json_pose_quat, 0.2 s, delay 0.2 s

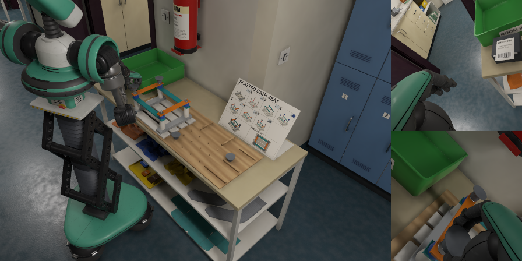R 400 -101 193, 4 -1 -100, 95 -30 4, 28, tips 15 24 124, 24 69 125, 7 65 125, -10 43 56, -22 42 51. L 329 379 331, 0 0 -100, -100 -1 0, 96, tips 15 12 123, 21 -106 124, 4 -106 125, -13 -107 122, -28 -104 102. Base. Camera -978 -984 1220, 72 26 -65, 35 -94 2
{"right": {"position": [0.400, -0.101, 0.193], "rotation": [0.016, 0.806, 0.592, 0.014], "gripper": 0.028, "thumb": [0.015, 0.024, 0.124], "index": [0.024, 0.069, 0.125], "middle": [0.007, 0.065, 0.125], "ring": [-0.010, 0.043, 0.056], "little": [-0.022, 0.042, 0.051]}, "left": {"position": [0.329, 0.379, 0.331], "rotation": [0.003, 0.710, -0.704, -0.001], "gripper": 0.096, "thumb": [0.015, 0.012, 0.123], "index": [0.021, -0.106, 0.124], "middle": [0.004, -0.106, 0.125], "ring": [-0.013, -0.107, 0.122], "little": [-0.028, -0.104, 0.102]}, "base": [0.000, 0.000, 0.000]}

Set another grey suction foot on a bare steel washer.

{"right": {"position": [0.400, -0.100, 0.192], "rotation": [0.015, 0.807, 0.591, 0.018], "gripper": 0.013, "thumb": [0.016, 0.031, 0.123], "index": [0.023, 0.063, 0.124], "middle": [0.007, 0.062, 0.124], "ring": [-0.010, 0.044, 0.056]}}
